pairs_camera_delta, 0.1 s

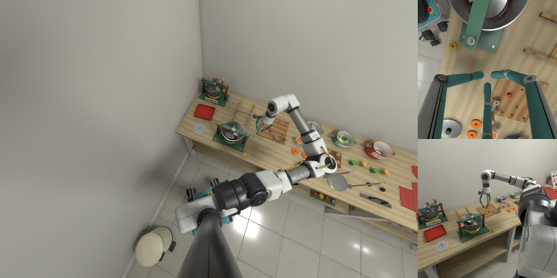R 361 -63 1003, 0 40 92, 58 -74 33, 18, tips 0 -15 200, 13 7 199, -13 8 200. Camera 1892, -1 -40 -92

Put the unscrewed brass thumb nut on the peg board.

position x=-9 y=+12 z=-15 rotation rx=+0.2 ry=+0.0 rz=-1.1 grip=+9 thumb thumb_x=+0 thumb_y=-7 thumb_z=+0 index index_x=+6 index_y=+3 index_z=+0 middle middle_x=-6 middle_y=+3 middle_z=+0
